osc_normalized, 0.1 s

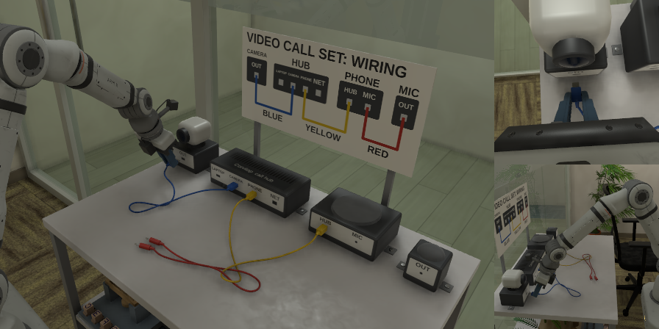R 643 183 47, 42 2 -91, 5 -100 0, 17. Base. Camera -12 -707 668, 64 58 -50, 68 -73 1

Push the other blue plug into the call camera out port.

[0.022, -0.003, -0.001, 0.000, 0.000, 0.000, 0.86, 0.000, 0.000, 0.000]
